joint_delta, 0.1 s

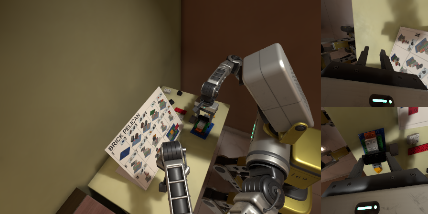R joints 95 39 -84 124 -82 95 1, 336 -110 102, 0 0 -100, 99 -10 0, 63. L joints 117 71 -94 124 -70 103 -41, 331 280 171, 0 0 -100, 99 -10 0, 33. Torso joints 245. Base. Camera 206 495 851, 38 -56 -73, -87 -49 -8

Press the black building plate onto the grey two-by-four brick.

R498500498501496498501490 B500500500
